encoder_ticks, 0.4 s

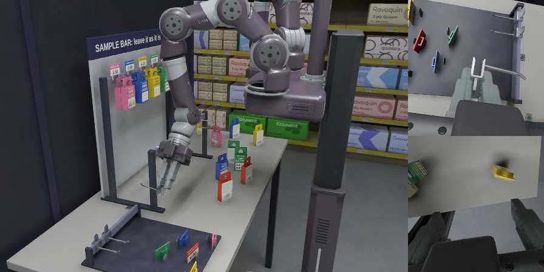R joints 50 13 39 122 0 6 -50, 217 -377 1079, 0 0 -100, -1 -100 0, 94. L joints 14 43 50 100 55 -44 22, 309 381 968, 8 60 -79, 100 -7 4, 15. Torso joints 919. Base. Camera -136 1253 1480, 32 -88 -35, -94 -35 1
2621,2196,2490,3441,2048,2113,1480,94,2207,2536,2614,3191,2673,1550,2296,15,919,0,0,2048

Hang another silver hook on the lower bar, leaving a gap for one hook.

2621,2196,2489,3441,2049,2113,1479,94,2073,2356,2623,3324,2855,1569,2515,6,919,0,0,2048
